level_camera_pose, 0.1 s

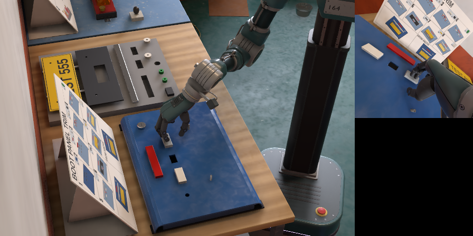R 1 1210 1225, -1 100 -4, -95 -2 -30, 32, tips 14 23 124, 24 71 126, 7 70 125, -10 40 66, -22 39 60. Base. Camera 1271, 1 68 73, 100 -1 0
R500803556499600496405498470032t500500500i500500500m500500500r500500500l500500500 B500500500

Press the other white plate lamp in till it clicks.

R500797556501600496405500470034t500501500i500501501m500501501
